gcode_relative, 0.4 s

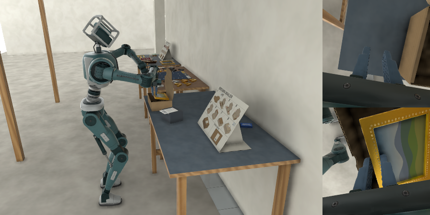R 441 2 925, -1 0 -100, 100 2 -1, 16. L 446 216 929, 38 -1 -92, -1 -100 0, 24. Base. Camera 170 -2069 1567, 15 93 -34, 99 -16 -2

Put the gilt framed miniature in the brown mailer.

T1 G91 G1 X-0.2 Y0.7 Z-57.2 A0.0 B0.0 C0.0 S0.0
